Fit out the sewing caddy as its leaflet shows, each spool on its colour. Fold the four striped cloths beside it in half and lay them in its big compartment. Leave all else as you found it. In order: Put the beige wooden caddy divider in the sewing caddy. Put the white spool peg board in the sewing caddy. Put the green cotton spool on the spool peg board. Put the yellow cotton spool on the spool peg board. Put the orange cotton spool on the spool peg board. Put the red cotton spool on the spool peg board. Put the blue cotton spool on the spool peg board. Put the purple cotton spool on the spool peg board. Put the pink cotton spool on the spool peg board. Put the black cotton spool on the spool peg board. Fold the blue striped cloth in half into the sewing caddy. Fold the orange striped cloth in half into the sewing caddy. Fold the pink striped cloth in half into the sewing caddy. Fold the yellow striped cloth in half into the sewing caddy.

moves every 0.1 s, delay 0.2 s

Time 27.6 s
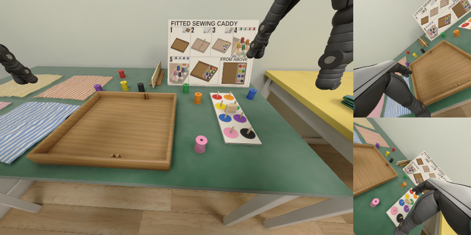C542 R538512293500600500484500599096t515488623i521606624m504606625e607498274 L439520283500600500516500401096t515512623i521394624m504394625e382504236 E491542

hold
E510500
E534500
E566500
E598500
E619500
E626500
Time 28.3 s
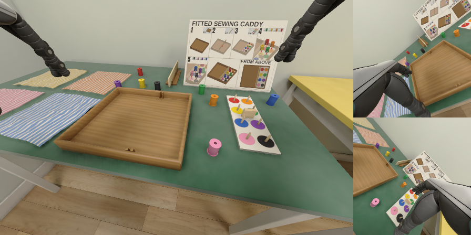C542 R552512283500600500508500600096t515488623i521606624m504606625e614498247 L454520296500600500492500400096t515512623i521394624m504394625e387504264 E505542

E617500
E593500
E557500
hold
hold
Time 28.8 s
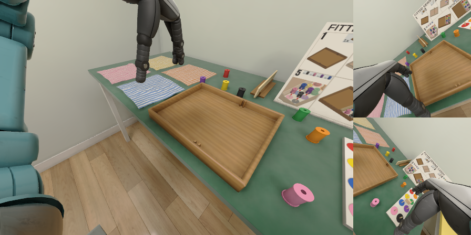C542 R574512246500600500561500579096t515488623i521606624m504606625e606498182 L499520311500600500439500421096t515512623i521394624m504394625e425504321 E538542

hold
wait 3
E499501
E485509
E457526
E423547
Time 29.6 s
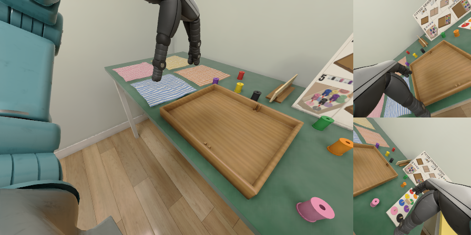C542 R574512244500600500563500577096t515488623i521606624m504606625e605498179 L501520311500600500437500423096t515512623i521394624m504394625e428504323 E540542

E397563
E386569
E394564
E418550
hold
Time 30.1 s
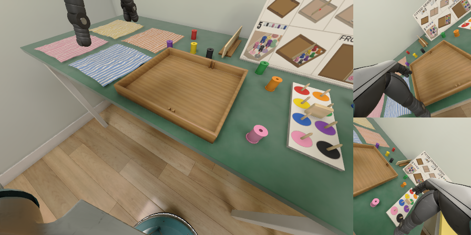C556 R562507274500600500528500596096t515488623i521606624m504606625e616493227 L469515308500600500472500404096t515512623i521394624m504394625e396499290 E517556

hold
hold
hold
hold
hold
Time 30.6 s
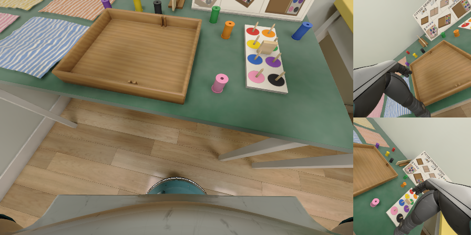C566 R548504293500600500500500600096t515488623i521606624m504606625e612490262 L449512298500600500500500400096t515512623i521394624m504394625e384496261 E500566

hold
E499496
E499476
E500448
E500423
E500416
E500432
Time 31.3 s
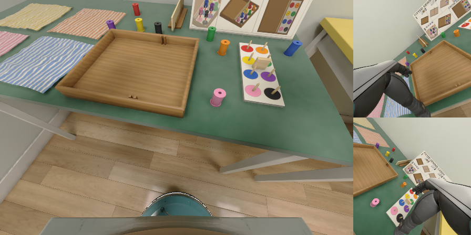C556 R548508290500600500499500600096t515488623i521606624m504606625e612493260 L449515295500600500500500400096t515512623i521394624m504394625e384499257 E500556

hold
hold
hold
hold
hold
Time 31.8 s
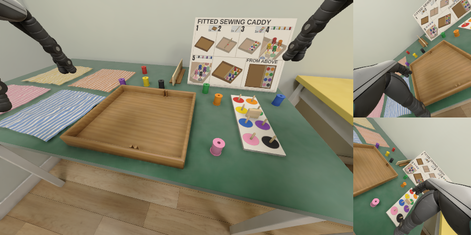C542 R548512287500600500500500600096t515488623i521606624m504606625e612498257 L449520292500600500500500400096t515512623i521394624m504394625e384504254 E500542

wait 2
B503502498
B512507491
B521512483
B523513482
B515509488
hold
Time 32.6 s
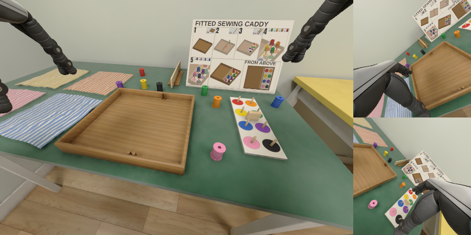C542 R548512287500600500500500600096t515488623i521606624m504606625e612498257 L449520292500600500500500400096t515512623i521394624m504394625e384504255 E500542

B500500500
B500500500
B502501498
B503502497
B504502497
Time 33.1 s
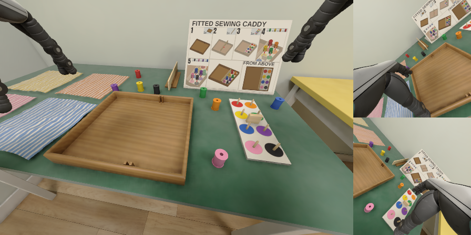C542 R548512287500600500500500600096t515488623i521606624m504606625e612498257 L449520292500600500500500400096t515512623i521394624m504394625e384504255 E500542

B505502497
B506503496
B506504495
B506504495
B507504494
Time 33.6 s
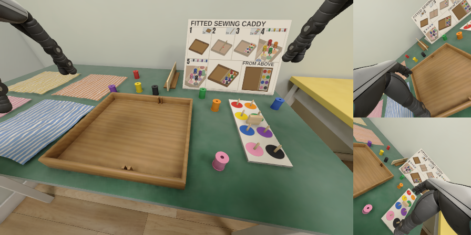C542 R548512287500600500500500600096t515488623i521606624m504606625e612498257 L449520292500600500500500400096t515512623i521394624m504394625e384504255 E500542

B508504494
B508505494
B508505494
B508505493
B508505493
